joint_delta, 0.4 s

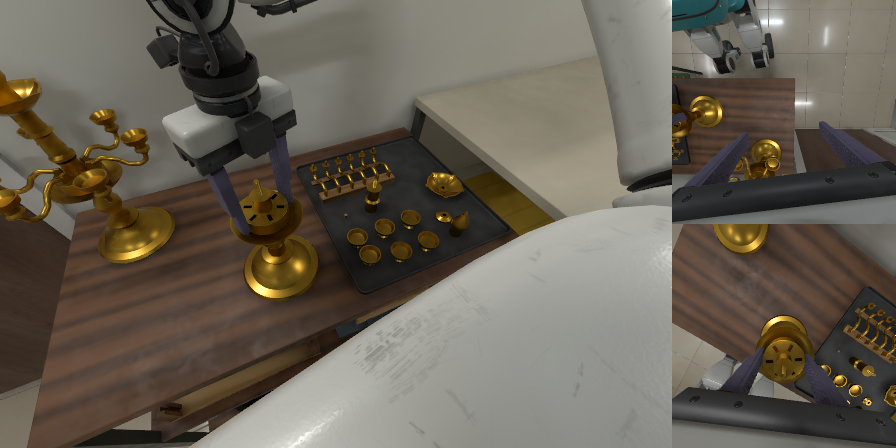R joints 124 25 -114 103 -61 77 52, 420 -91 173, 0 0 -100, 27 -96 0, 71. L joints 143 40 -123 87 -52 98 -142, 450 260 324, 0 0 -100, 0 100 0, 128. Torso joints 273. Base. Head -32 52. Camera 134 -40 475, 53 -33 -78, -53 -85 0

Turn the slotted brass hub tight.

R562469420502560440999490 L500500500501500499500500 T501 B500500500 E500500
